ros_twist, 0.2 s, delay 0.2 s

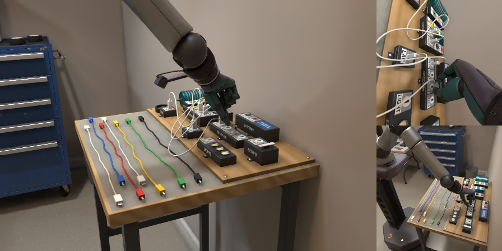R 694 -76 889, 35 -23 -91, 56 83 1, 2, tips 15 35 124, 16 59 126, 7 45 63, -10 42 56, -22 42 51. Base. Camera 265 -842 1190, 36 87 -34, 92 -39 -2

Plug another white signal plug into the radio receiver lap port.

twist: {linear: {x: 0.005, y: 0.009, z: 0.016}, angular: {x: 0.35, y: 0.36, z: -0.47}}
gripper: {position: 0.000}
thumb: {thumb_x: 0.000, thumb_y: 0.000, thumb_z: 0.000}
index: {index_x: 0.000, index_y: 0.000, index_z: 0.000}
middle: {middle_x: 0.000, middle_y: 0.000, middle_z: 0.000}
ring: {ring_x: 0.000, ring_y: 0.000, ring_z: 0.000}
little: {little_x: 0.000, little_y: 0.000, little_z: 0.000}
cmd_vel: {linear: {x: 0.000, y: 0.000}, angular: {z: 0.00}}
